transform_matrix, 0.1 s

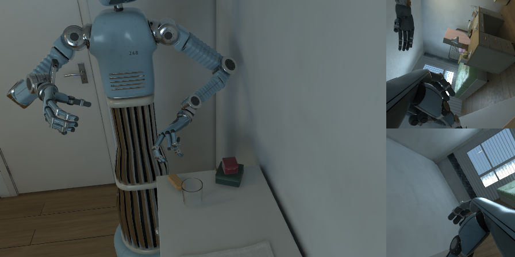R 561 -108 450, 15 93 -33, 99 -12 12, 108, tips 16 23 126, 25 155 127, 7 155 127, -11 156 122, -28 156 103. L 435 155 158, 58 18 -80, -57 79 -24, 75, tips 16 -43 128, 26 -135 128, 6 -134 127, -9 -63 72, -21 -60 63. Camera 1487 132 931, -84 9 -53, 13 99 -4
right matrix: -0.070 0.985 0.155 0.561 0.343 -0.122 0.931 -0.108 0.937 0.119 -0.330 0.450; gripper: 0.108; thumb: 0.016 0.023 0.126; index: 0.025 0.155 0.127; middle: 0.007 0.155 0.127; ring: -0.011 0.156 0.122; little: -0.028 0.156 0.103
left matrix: -0.585 -0.571 0.575 0.435 -0.593 0.785 0.176 0.155 -0.553 -0.238 -0.799 0.158; gripper: 0.075; thumb: 0.016 -0.043 0.128; index: 0.026 -0.135 0.128; middle: 0.006 -0.134 0.127; ring: -0.009 -0.063 0.072; little: -0.021 -0.060 0.063

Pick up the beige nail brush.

right matrix: -0.071 0.985 0.154 0.561 0.343 -0.121 0.932 -0.108 0.937 0.119 -0.329 0.450
left matrix: -0.660 -0.473 0.584 0.416 -0.420 0.876 0.236 0.153 -0.624 -0.089 -0.777 0.110; ring: -0.010 -0.063 0.071; little: -0.020 -0.060 0.063
